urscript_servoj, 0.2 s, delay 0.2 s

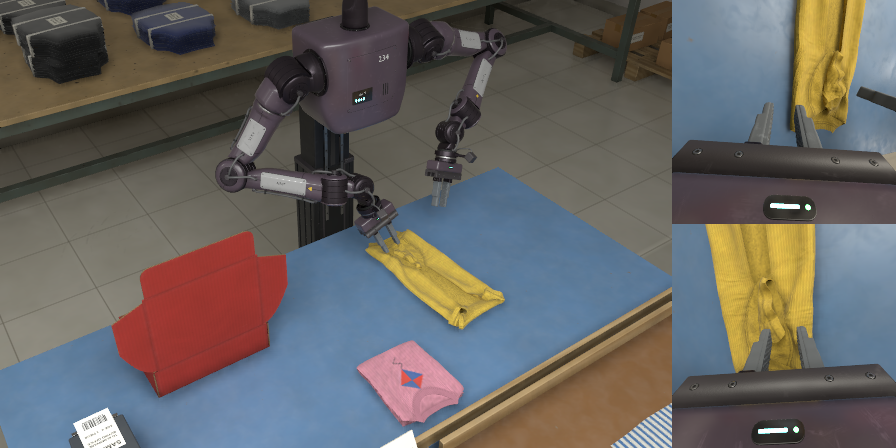R joints -14 32 -27 125 -48 -58 93, 323 -63 71, 30 33 -90, 0 -94 -34, 30. L joints -21 74 -29 139 -26 -34 108, 286 146 109, 34 -40 -85, 0 -91 42, 25. Torso joints 820. Base. Camera 1588 -1091 1350, -67 45 -60, 56 83 -1
servoj([-0.2493, 0.5648, -0.4729, 2.1754, -0.8331, -1.0112, 1.6266]) # right
rq_move(186) # right
servoj([-0.3608, 1.2934, -0.5131, 2.4230, -0.4488, -0.5914, 1.8803]) # left
rq_move(197) # left
set_torso([0.820])
set_base([0.000, 0.000, 0.0000])

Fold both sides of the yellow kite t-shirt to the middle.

servoj([-0.0708, 0.5791, -0.8062, 2.1441, -0.5113, -1.2953, 1.5110]) # right
rq_move(176) # right
servoj([-0.3606, 1.2933, -0.5130, 2.4227, -0.4489, -0.5905, 1.8803]) # left
